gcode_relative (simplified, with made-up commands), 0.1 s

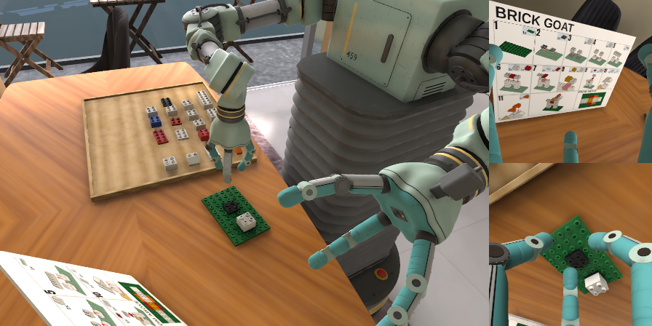R 455 -6 819, 1 1 -100, -47 88 0, 44, tips 0 -30 146, 26 15 146, -26 15 146. L 539 399 1049, 92 -2 -39, 30 -57 76, 142, tips 0 82 147, 71 -41 147, -71 -41 147. Base. Camera 718 524 1345, -38 -66 -65, -88 47 4

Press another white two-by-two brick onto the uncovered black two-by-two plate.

T1 G91 G1 X-2.9 Y-22.7 Z1.0 A-0.1 B-0.1 C5.5 S44.3
